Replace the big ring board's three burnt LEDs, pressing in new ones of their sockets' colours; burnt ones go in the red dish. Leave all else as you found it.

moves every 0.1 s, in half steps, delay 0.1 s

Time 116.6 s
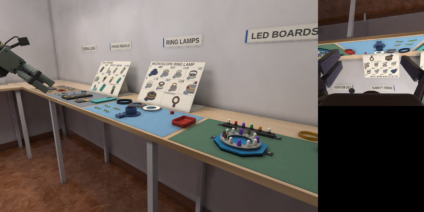C514 R406520404556568548437498577120e328544331

hold
B503499500
B512495500
B525489500
B537484500
B547480500
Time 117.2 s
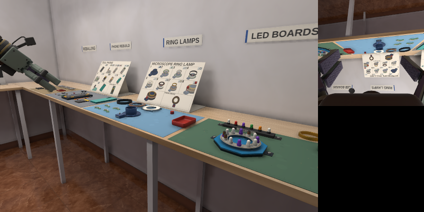C514 R412520411556568548437498577120e334544339

B553477500
B557475501
B560474501
B560474500
B556475500
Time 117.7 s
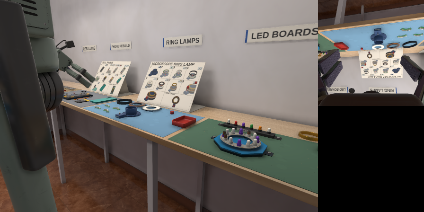C514 R434520436555568548437498577120e356544363

B549479500
B540483500
B530487500
B517492500
hold
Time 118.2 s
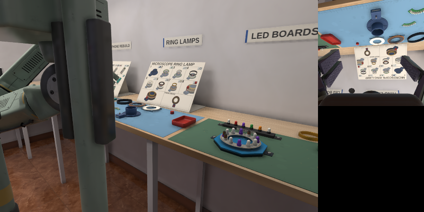C514 R448520452555568547437498577120e369544379

hold
hold
hold
hold
hold
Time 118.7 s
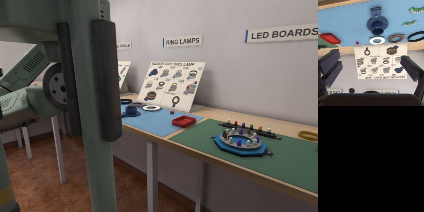C514 R447520451555568548437498577120e369544378

R513500504500500500460
R530502507500500500460
R555504512497498500460
R577502513496496501460
R596502510492494503460
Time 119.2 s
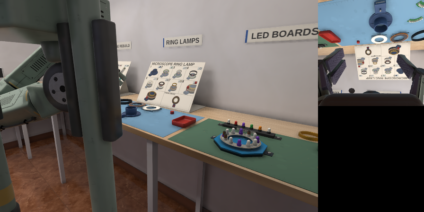C514 R458520454555569547436499577100e370539386

R612502503487492504460
R616502496484488504460
R612502489482486504460
R610500482480484506460
R604500476479482504460
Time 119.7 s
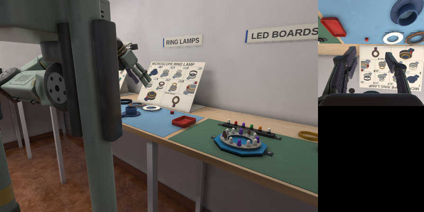C514 R486521453546578541428507569054e379515413

R603500472477478506463
R597500469477478506500
R597500464476476507500
R593500459477476506500e612428560
R591500458479474507500e615436551
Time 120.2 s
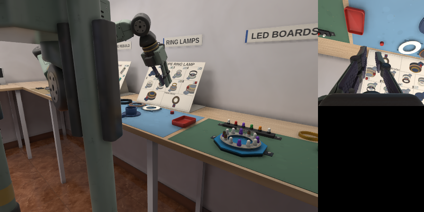C514 R512521445534588532415514550017e405492433

R586502458479474507500
R584500457479474507500
R583502452480472506500e616458521
R581504451482472507500e621490525
R580504450482472507500e622498518
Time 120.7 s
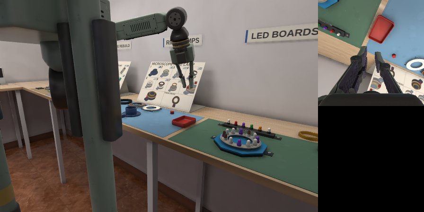C514 R535522434521595522404515525017e436480442

R577506450483470506500e612490506
R577506447485468507500e606480495
R577508444485468507500
R576512445486468506500
R573514445487468504500e597498480
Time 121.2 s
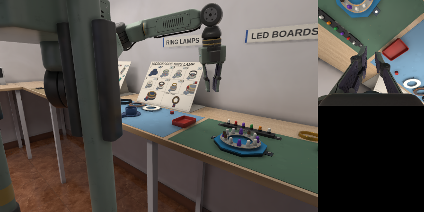C514 R555524421510599512401510495017e464477442

R573516443487468504500e602526485
R573520440489468506500e602534482
R570528443489468506500
R567536440490468504500
R562544446493470504500
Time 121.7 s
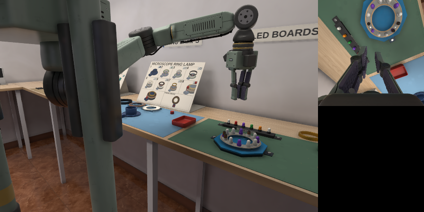C514 R574530406502600503406503465017e490482436

R549554456494476503500
R534558468496482501500
R517546483497490500500
R507532493
R500520500
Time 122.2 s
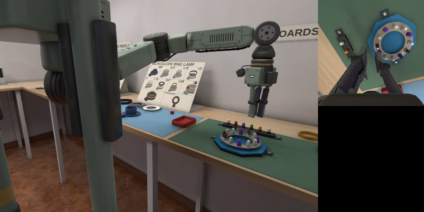C514 R583542399499600500412499452017e499487433

R499512501
R500506500
hold
R500500500
hold
R499500499
R493508493
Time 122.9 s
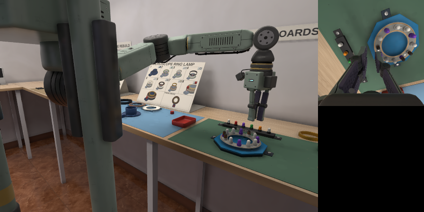C514 R582544399500600500412500453017e499488433

R489518486
R484534482
R483542480
R489540486
R494530494
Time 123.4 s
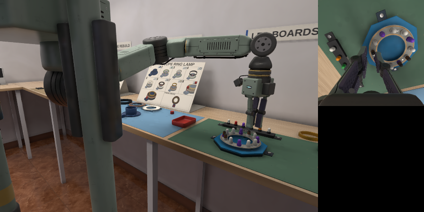C514 R579551395500600500412500453017e498491435

R500520500
R501512501500500500483
R500508500
R500504500
R500502500
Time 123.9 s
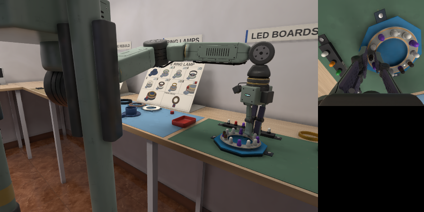C514 R579555395500600500412500453010e498492435

hold
hold
hold
hold
R500488500
R499474501
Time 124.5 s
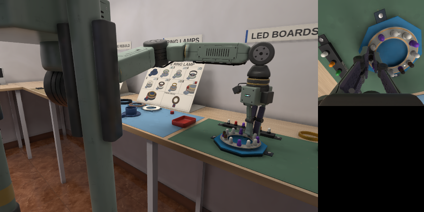C514 R579555395500600500412500453009e498492435

R489458511503500497500e482486507
R478456526504500496500e466482515
R455460549507500493500
R436470569510500490500
R425482580511500489500
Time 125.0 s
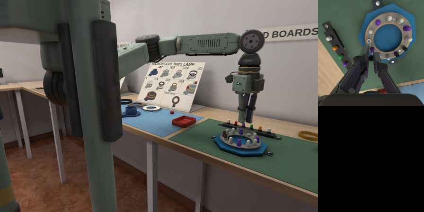C514 R570545404505600506412507453009e485486440

R426488581513500487500
R426496581514500489500
R422498583514500489500e383500523
R423504582511498489500e386512517
R425508583511500489500
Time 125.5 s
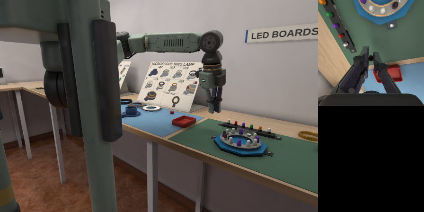C514 R550544425517597517414523454009e454485446

R425516583514500489500
R426520579514500489500
R439526566510500490500
R453532551507500493500
R473532530506498497500
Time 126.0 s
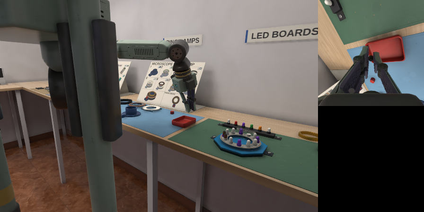C514 R532549443526593526417535457009e428491444

R487528513
R496514504
R499504501500500500500
R500500500
hold
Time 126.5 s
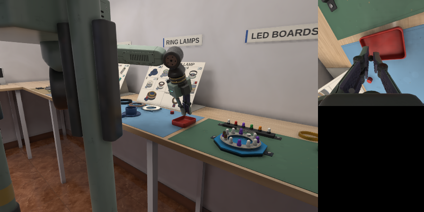C514 R530553444526592528417536457009e425493444

R501504499
R500516497
R500530497
R499532499
R499526499500500500510
R499514499500500500508
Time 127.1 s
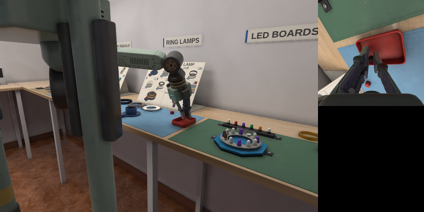C514 R530559444526592528417536457009e426496444

hold
R500502500
hold
hold
hold
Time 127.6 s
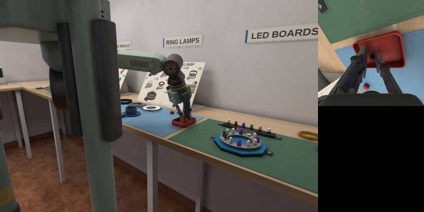C514 R530560444526593528417536457017e426496445

hold
hold
R500486500
R501472499
R510456496
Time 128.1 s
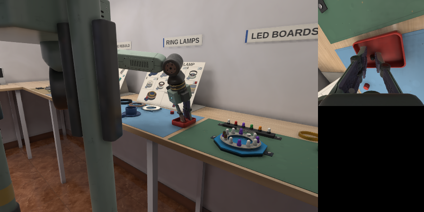C514 R530558444526592528417536457017e426495444

R525450488497500503500
R553452471494500506500
R580464455492500509500
R598474448490500510500
R601482445489500511500
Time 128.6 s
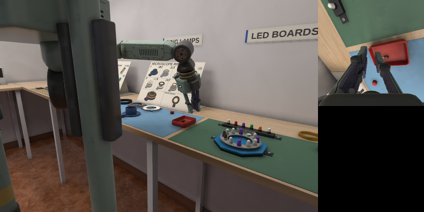C514 R543547437522595523416530456017e446488446

R601488445489500511500
R601492445487500510500
R604496445489500509500
R601500445490500510500
R603504444490500510500e624518459
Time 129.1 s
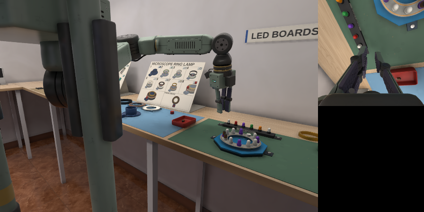C514 R570545424512598513413517453017e480487442

R603508444489500509500
R601512445489502509500
R598516448490502510500
R582522457492500509500
R563526467494500506500
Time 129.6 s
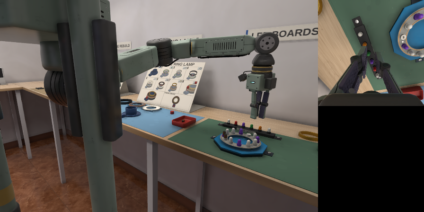C514 R596547410502600503412503453017e509493427

R542526480496500501500
R521522490
R507516499
R501510501
R501506501
